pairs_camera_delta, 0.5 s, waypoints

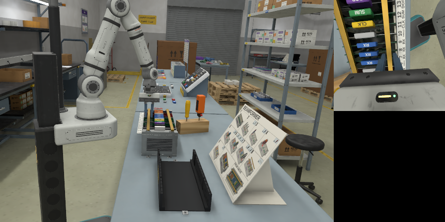R -98 24 1506, -4 100 5, -100 -3 -6, 20. Base. Camera 549, 5 -97 -26

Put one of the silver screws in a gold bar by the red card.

position x=+1 y=-19 z=+2 rotation rx=+0.1 ry=+0.9 rz=+0.0 grip=+4 | base forward=+0 left=+0 turn_left=+0.0
